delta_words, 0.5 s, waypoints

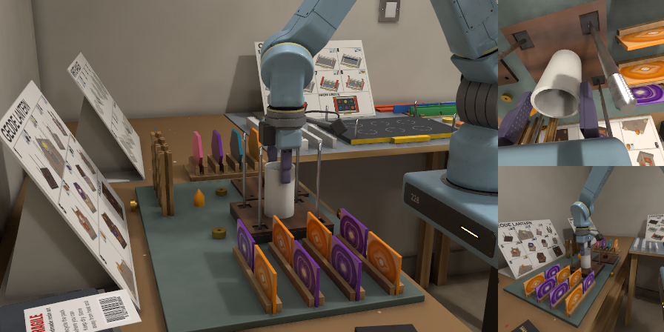R 62 289 904, 0 100 0, 26 0 -97, 63. Base. Camera 406, 0 29 96, 100 0 0

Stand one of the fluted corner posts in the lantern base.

R left 4 up 73 away 2 B500500500
